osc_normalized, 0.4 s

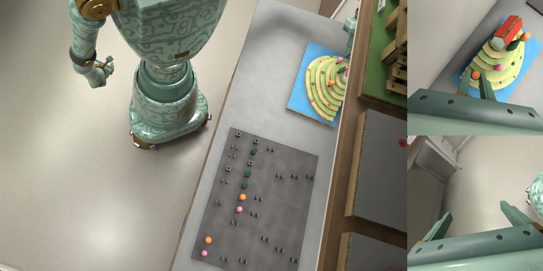R -215 -260 529, -81 25 -53, 53 71 -47, 110. L 378 620 960, 47 -15 -87, -32 -95 -1, 20. Base. Camera 759 -320 1945, -27 24 -93, 42 90 11

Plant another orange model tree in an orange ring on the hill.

[0.000, 0.000, 0.000, 0.000, 0.000, 0.000, -1.00, 0.006, -0.004, -0.011, -0.005, -0.009, 0.000, 0.67, 0.000, 0.000, 0.000]
